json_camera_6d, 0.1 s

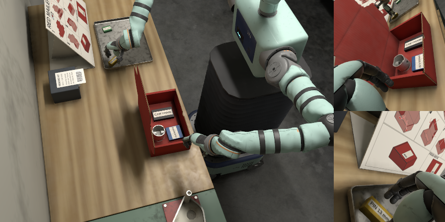R -235 -234 1528, -6 53 85, -81 -53 27, 43, tips 13 12 105, 18 67 105, 4 68 106. L 102 131 1183, -6 53 84, 80 53 -28, 48, tips 13 -9 105, 18 -70 105, 3 -70 105. Base. Camera 1216, 6 -53 -85
{"right": {"position": [-0.235, -0.234, 1.528], "rotation": [-0.589, 0.664, -0.461, -0.805, -0.527, 0.271], "gripper": 0.043, "thumb": [0.013, 0.012, 0.105], "index": [0.018, 0.067, 0.105], "middle": [0.004, 0.068, 0.106]}, "left": {"position": [0.102, 0.131, 1.183], "rotation": [0.591, -0.663, 0.460, 0.804, 0.526, -0.276], "gripper": 0.048, "thumb": [0.013, -0.009, 0.105], "index": [0.018, -0.070, 0.105], "middle": [0.003, -0.070, 0.105]}, "base": [0.000, 0.000, 0.000]}

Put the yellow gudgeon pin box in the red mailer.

{"right": {"position": [-0.236, -0.227, 1.538], "rotation": [-0.589, 0.663, -0.462, -0.806, -0.527, 0.270], "gripper": 0.044, "thumb": [0.012, 0.012, 0.105], "index": [0.018, 0.068, 0.105], "middle": [0.004, 0.069, 0.106]}, "left": {"position": [0.102, 0.131, 1.183], "rotation": [0.591, -0.663, 0.460, 0.804, 0.526, -0.276], "gripper": 0.048, "thumb": [0.013, -0.009, 0.105], "index": [0.018, -0.070, 0.105], "middle": [0.004, -0.070, 0.105]}, "base": [0.000, 0.000, 0.000]}
